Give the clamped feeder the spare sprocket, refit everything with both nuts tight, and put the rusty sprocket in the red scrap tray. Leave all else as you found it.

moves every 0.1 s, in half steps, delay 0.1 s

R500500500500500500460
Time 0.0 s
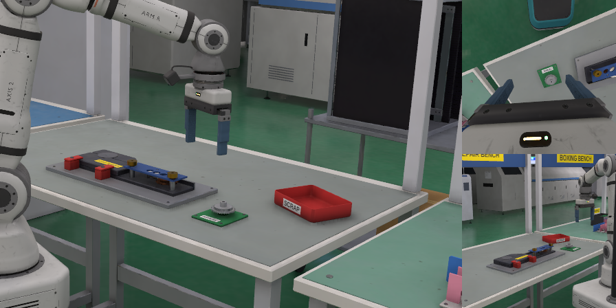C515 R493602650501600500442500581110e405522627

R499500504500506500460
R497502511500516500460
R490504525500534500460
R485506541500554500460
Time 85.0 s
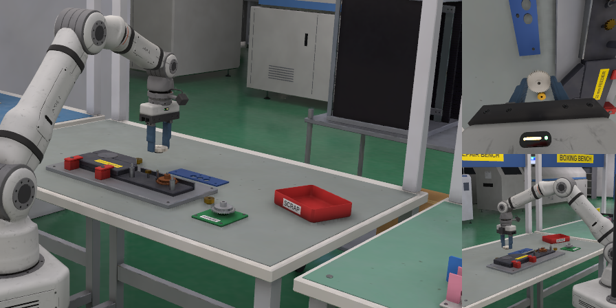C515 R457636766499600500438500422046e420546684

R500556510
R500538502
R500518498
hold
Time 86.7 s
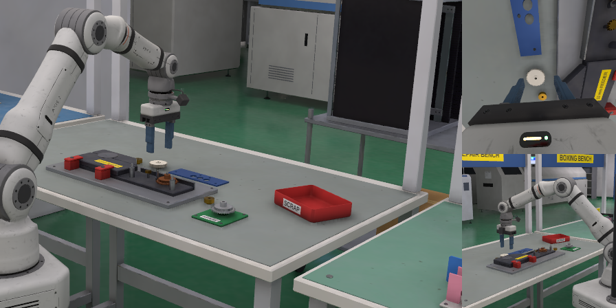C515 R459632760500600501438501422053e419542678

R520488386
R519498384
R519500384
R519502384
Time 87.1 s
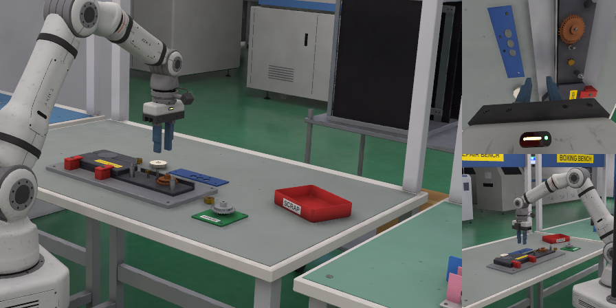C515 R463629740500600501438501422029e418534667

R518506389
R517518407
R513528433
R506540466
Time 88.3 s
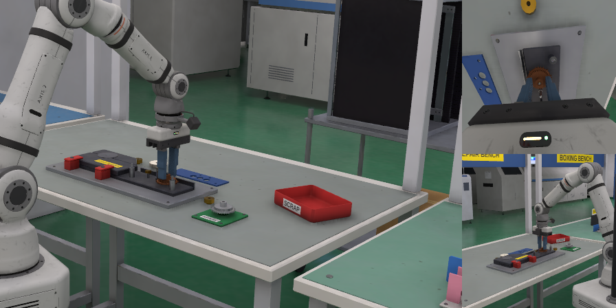C515 R468638714500600501438500421022e417529654

hold
hold
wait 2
R500492500
R500482500
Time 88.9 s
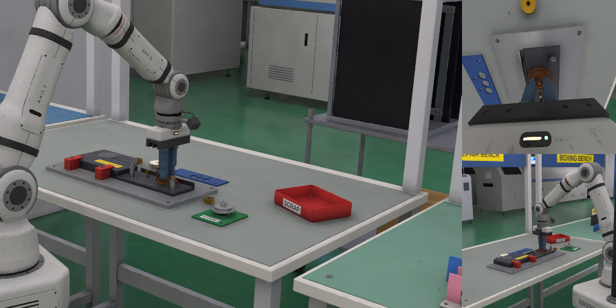C515 R468638714500600501438500421015e417529654

R500468500
R504458499
R523456492
R548462486
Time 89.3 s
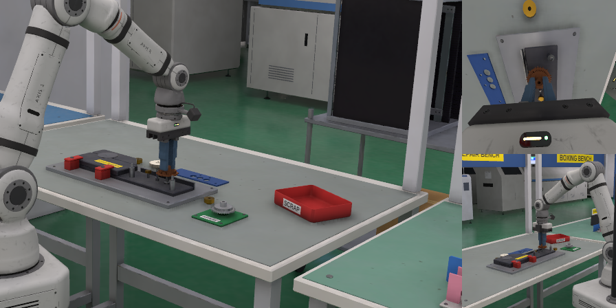C515 R469631714500600501438500421015e415528652

R579476477
R600486472
R614496468
R616498468
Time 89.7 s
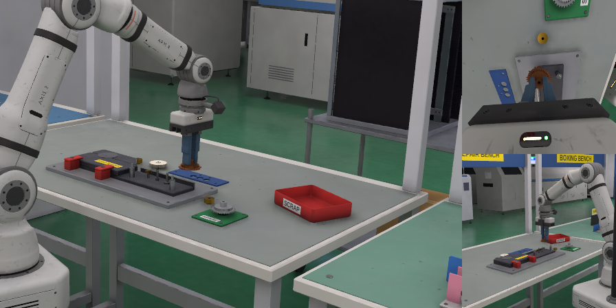C515 R485627710499600501438500421015e421529652

R613500466
R613500466
R613500466
R616500468
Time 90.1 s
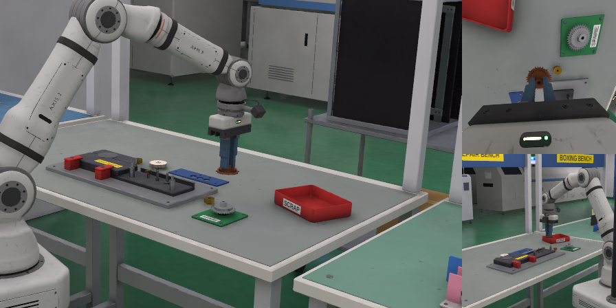C515 R511627703499600501438500421015e438538654

R616500468
R614500468
R614500468
R611502467
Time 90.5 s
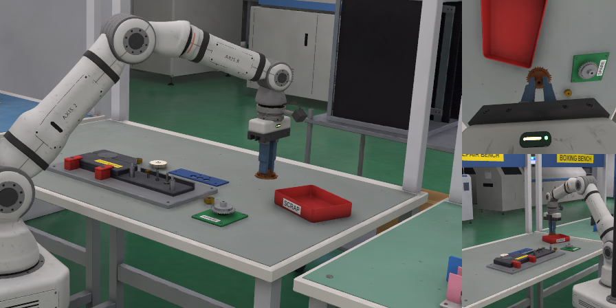C515 R531627698499600500438500421015e450546655

R606512468
R590522474
R558528484
R527528493
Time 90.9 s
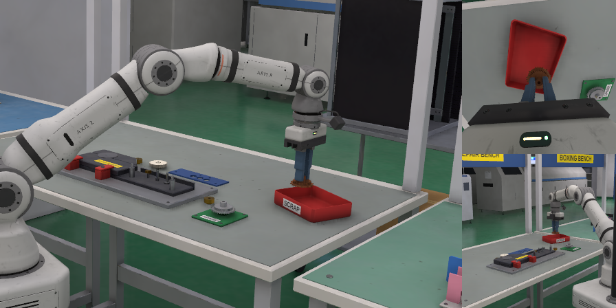C515 R552630692499600500438500422015e465562655

R506516499
R500506500
hold
hold
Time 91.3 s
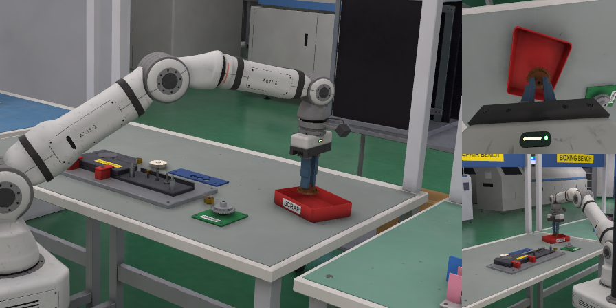C515 R553634692500600500438500421015e468565655

hold
R500510500
R500524500
R500540500
R500548500
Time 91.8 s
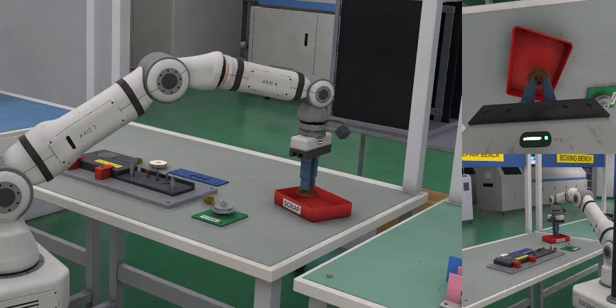C515 R553637692500600500438500422015e469566655

R500540500
R500526500
R500510500
hold
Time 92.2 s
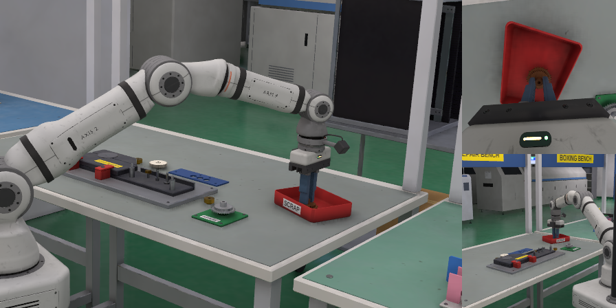C515 R553644692500600500438500422015e469568656

hold
R498500499500500500515
hold
hold
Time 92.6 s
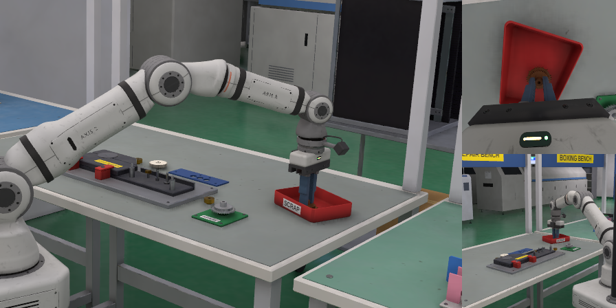C515 R553644692500600501438500422015e469567656

hold
hold
hold
R500496500
R500484500
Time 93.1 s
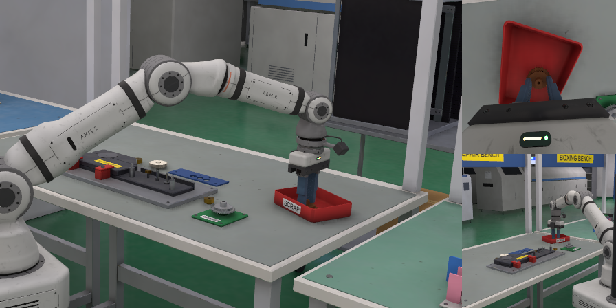C515 R553644692500600500438500422030e469567656

R498466499
R486446495
R469436489500500500503
R440444480
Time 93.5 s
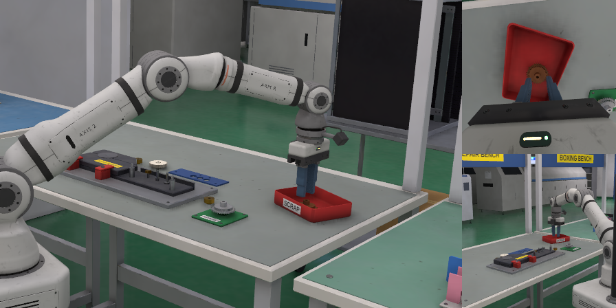C515 R552637691500600500438500422030e468565655

R417462473
R401480466
R399492465
R399498465
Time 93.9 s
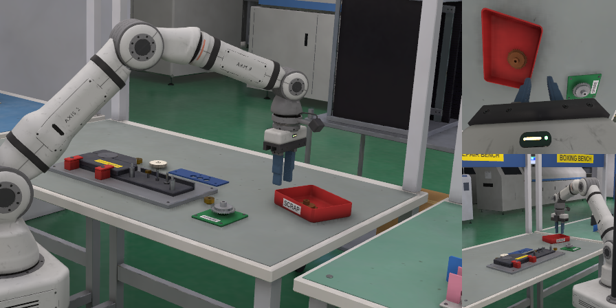C515 R535630685500600501438501422033e455548650

R399500467500500502500
R399500467
R403502466
R417506471
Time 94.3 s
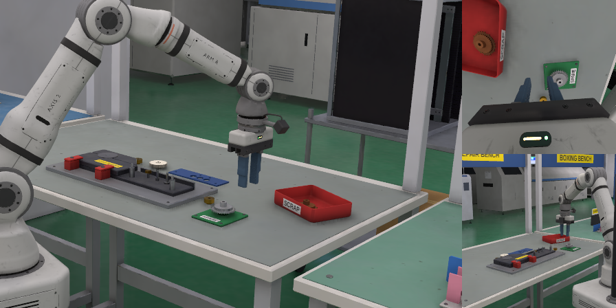C515 R513630677500600501438501422033e435533642

R435510479
R462514487
R482516494
hold
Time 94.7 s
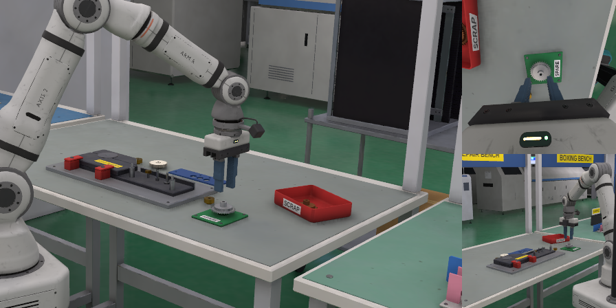C515 R504632673500600501438501422033e429529640

hold
R500500500
hold
hold
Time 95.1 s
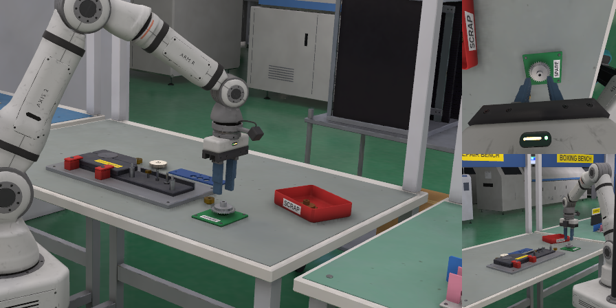C515 R503633673500600501438500422033e429530640

R501506498
R503514495
R502526493
R501532496
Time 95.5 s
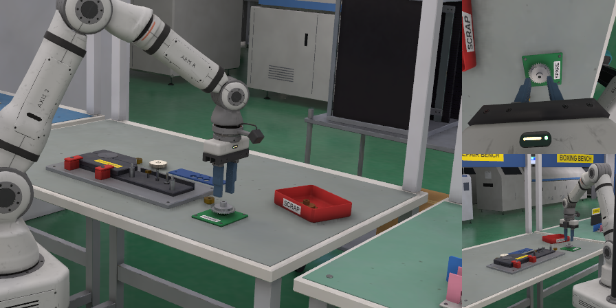C515 R504635673499600501438500422033e430530640

R500530500
R500522500
R500512500
hold
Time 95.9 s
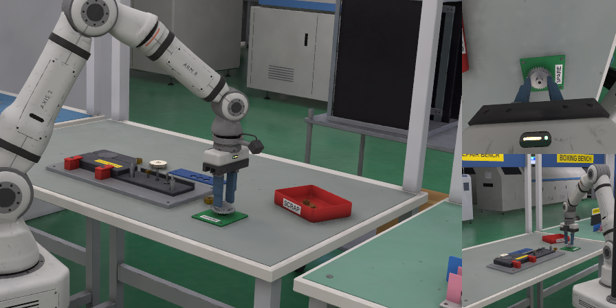C515 R504641673499600501438500422033e432531641

hold
R500498500500500500467
hold
hold
hold
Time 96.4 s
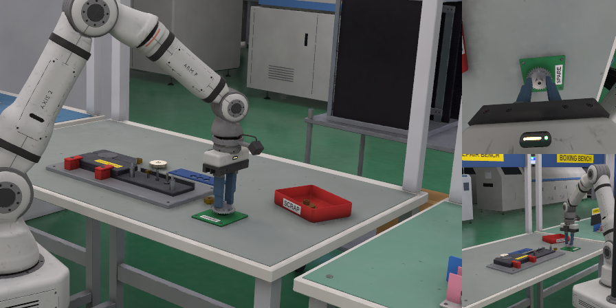C515 R504641672499600501438500422018e432531641

hold
hold
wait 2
R500480500
R497460503
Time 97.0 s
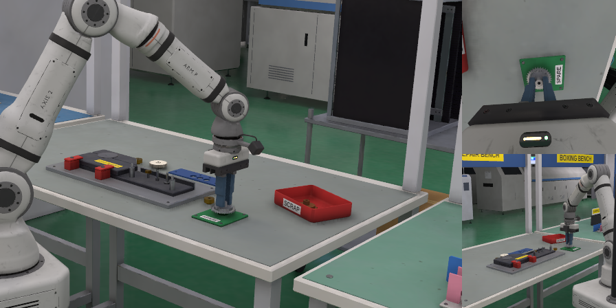C515 R504640672499600501438500422015e432531641

R489442513
R476442526
R460452549
R444470567
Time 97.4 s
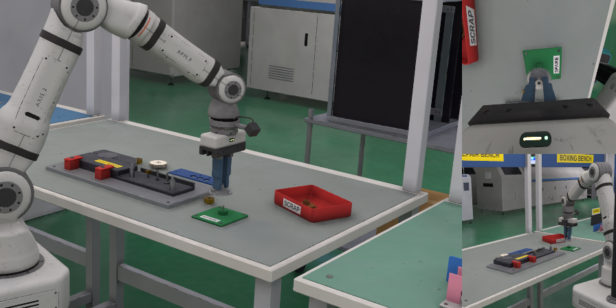C515 R499629678500600501438501422015e425528640

R435486580
R433494580
R435498580
R435500580
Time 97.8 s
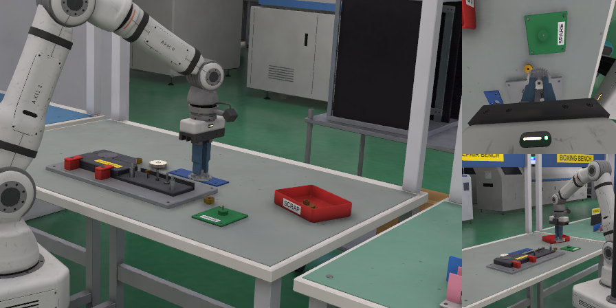C515 R487627691500600500438500422015e420527643

R433500582
R435502580500500500500
R441504570
R451508559
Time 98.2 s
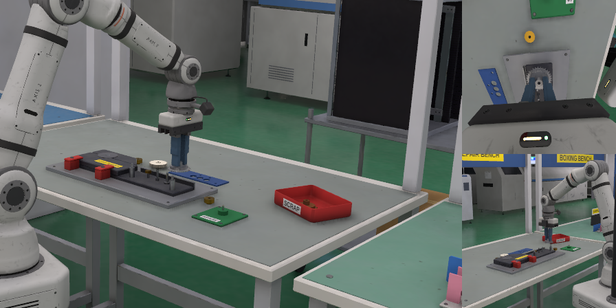C515 R474628707500600500438500422015e416527647

R466512539
R483514523
R494510508
hold
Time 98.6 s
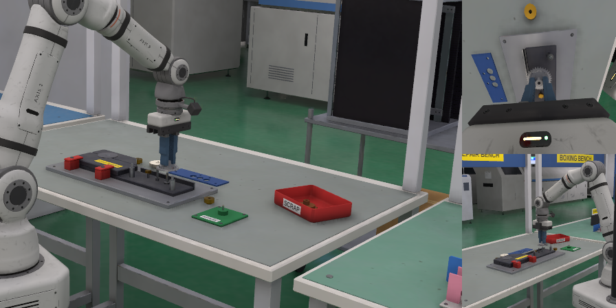C515 R468630714500600500438500422015e415527651

hold
hold
hold
R502506500
R501512498
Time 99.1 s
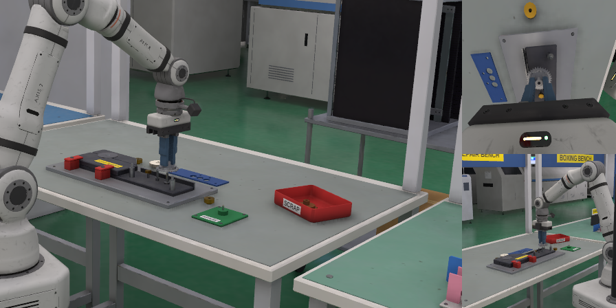C515 R468630714500600501438500422015e415528651

R501516498
R500518498
R500522500
R500528500
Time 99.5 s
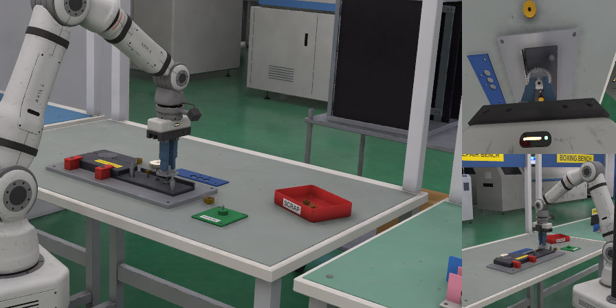C515 R468634714500600501438500422015e416528652

R500526500
R500520500
R500510500
hold
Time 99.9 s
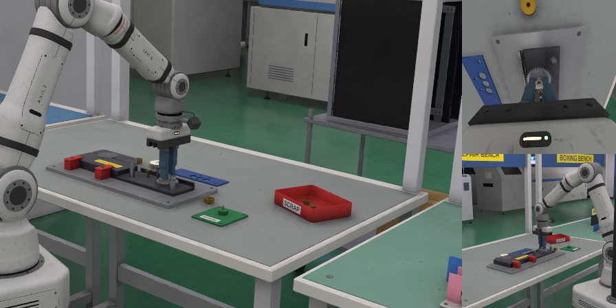C515 R468638714500600501438500422015e417529654

hold
R500502500500500500515
hold
hold
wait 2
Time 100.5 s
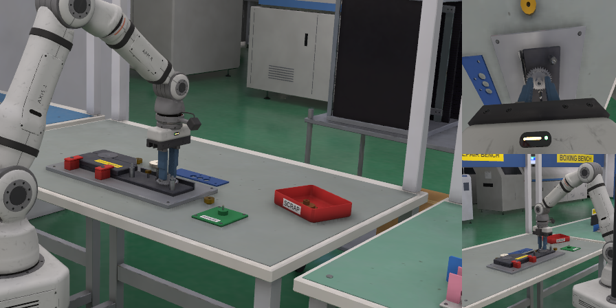C515 R468639714500600501438500422030e417529654

hold
R500490500
R500476500
R498464511
R495460530
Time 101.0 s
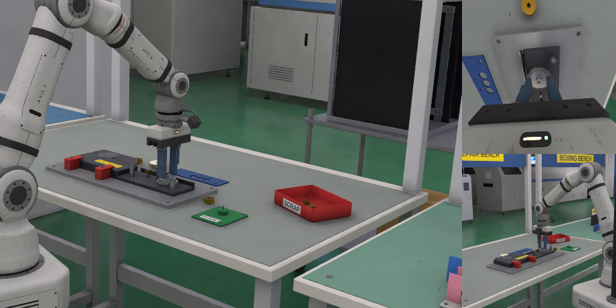C515 R468636714500600501438500422030e416528653

R489468558500500500535
R485478582
R483490599
R480496606
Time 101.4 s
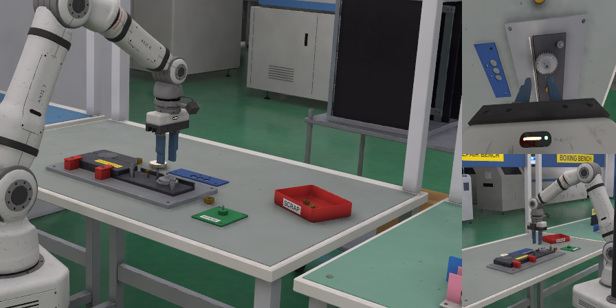C515 R466630724500600501438500422036e416530657

R481500608
R481500608
R481502608
R480506606
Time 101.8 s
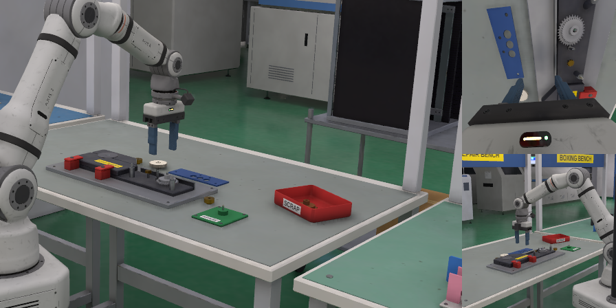C515 R461630748500600500438500422065e419539674

R482516597
R487532581
R491538556
R494536528
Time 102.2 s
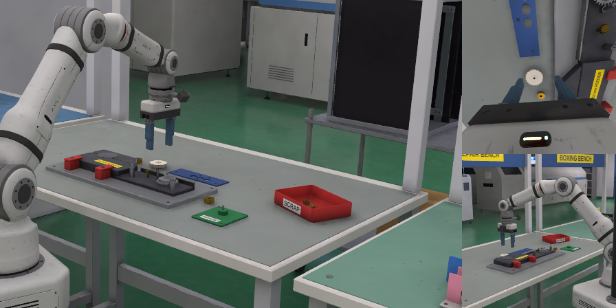C515 R457634767499600500438500422065e421549687

R498522507
hold
hold
hold
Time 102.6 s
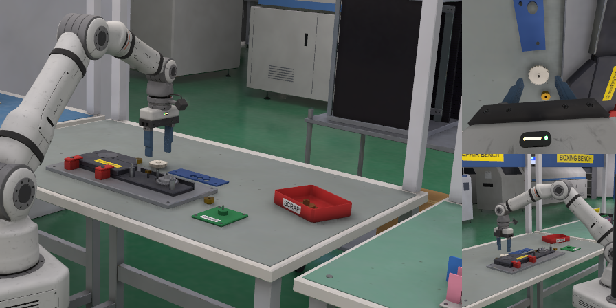C515 R457638769499600501438500422065e421550688

R500500500
R500502500
R502508500
R502516500
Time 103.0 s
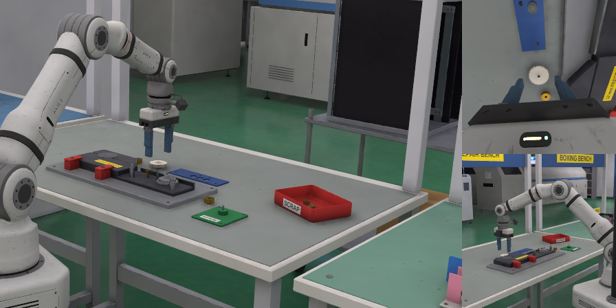C515 R457639769499600501438500422065e421550688

R502528500
R500534500
R500532500
R500522500
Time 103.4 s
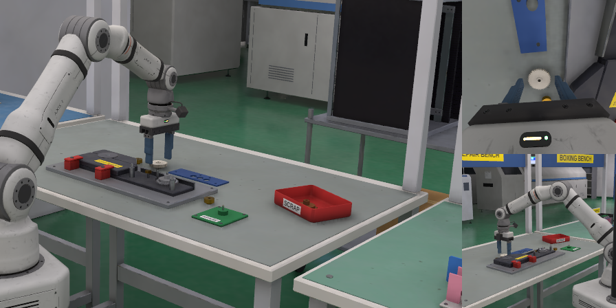C515 R457644769499600501438500422065e421551689

R500510500
hold
R500500500
R500500500500500500460
R500500500500500500460
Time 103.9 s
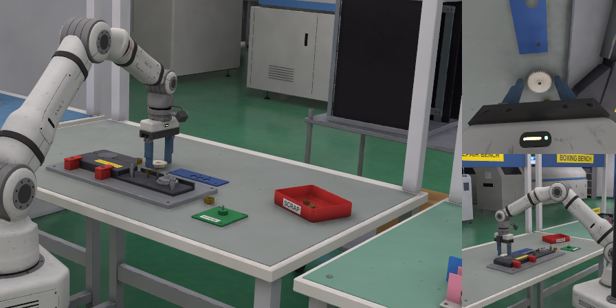C515 R457646769499600501438500422065e422552690

R500498500500500500460
R500498500500500500460
R500500500500500500460
R500500500500500500490
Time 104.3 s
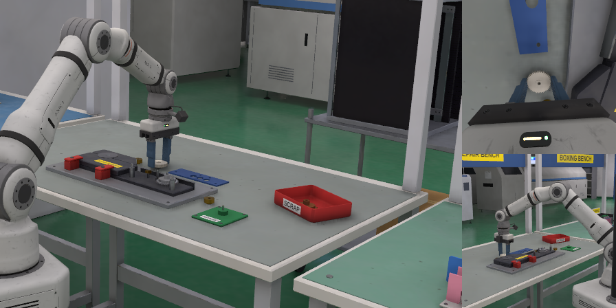C515 R457646769499600501438500422047e422552690

R500500500500500500490
R500500500500500500490
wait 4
R500486498
R499470496
R501442485
R501426471
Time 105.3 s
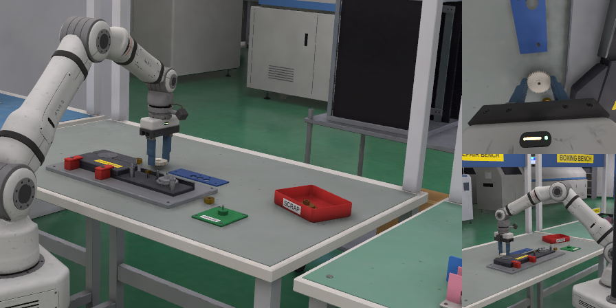C515 R457644768499600501438500422046e422551689

R502426440
R504442413
R507468391
R507486385
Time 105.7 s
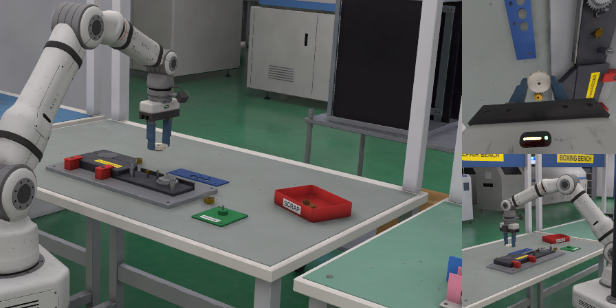C515 R458629755500600501438501422046e418538674

R506498381
R507500383
R507504391
R506508404
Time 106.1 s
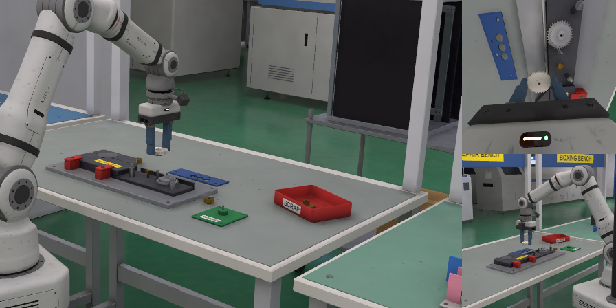C515 R460629734499600501438501422046e415531662

R504512433
R503514462
R501512485
R499504496
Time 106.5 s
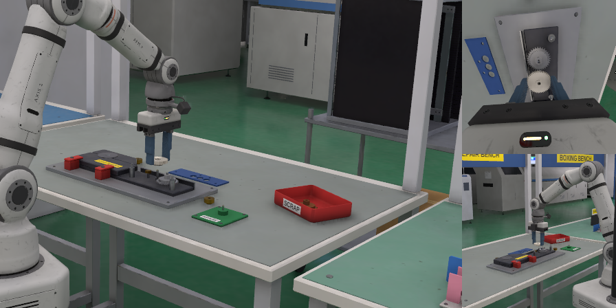C515 R461631720499600501438500422046e413528653

hold
hold
hold
R500506500
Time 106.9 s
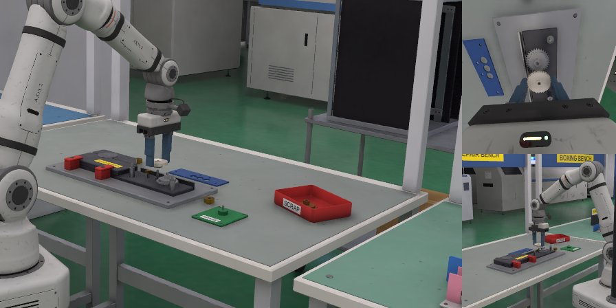C515 R461632719500600501438500422046e413528653

R500512500
R500516500
R500516500
R500520500
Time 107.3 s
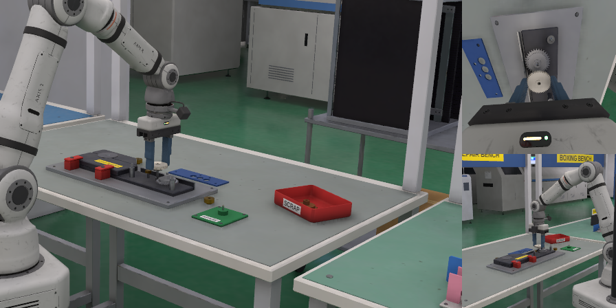C515 R461634719500600501438500422046e414528654

R500524500
R500524500
R500518500
hold
